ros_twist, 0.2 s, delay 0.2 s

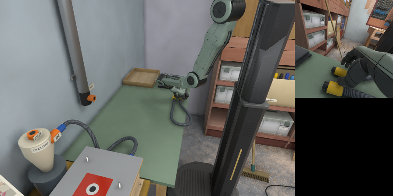R 256 -393 37, -9 -37 -92, -100 7 7, 46, tips 19 24 148, 31 89 150, 8 89 150, -13 48 79. Base. Camera 236 980 838, 19 -84 -52, -98 -21 -1

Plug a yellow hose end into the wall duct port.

twist: {linear: {x: -0.026, y: 0.002, z: -0.006}, angular: {x: 0.00, y: 0.00, z: 0.00}}
gripper: {position: 0.046}
thumb: {thumb_x: 0.000, thumb_y: 0.000, thumb_z: 0.000}
index: {index_x: 0.000, index_y: 0.000, index_z: 0.000}
middle: {middle_x: 0.000, middle_y: 0.000, middle_z: 0.000}
ring: {ring_x: 0.000, ring_y: 0.000, ring_z: 0.000}
cmd_vel: {linear: {x: 0.000, y: 0.000}, angular: {z: 0.00}}
